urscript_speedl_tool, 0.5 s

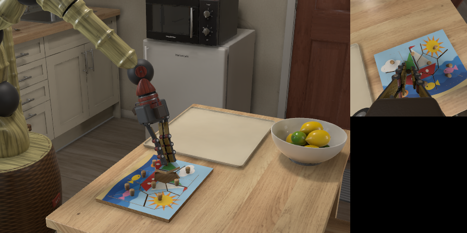R -29 665 1280, 28 92 -28, -71 0 -70, 13. Base. Camera 743, 0 38 92, 100 0 0

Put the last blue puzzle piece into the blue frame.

speedl(in_tool([0.003, 0.005, 0.006, -0.03, 0.00, 0.08]), a=5)
rq_move(254)
set_base([0.000, 0.000, 0.000])
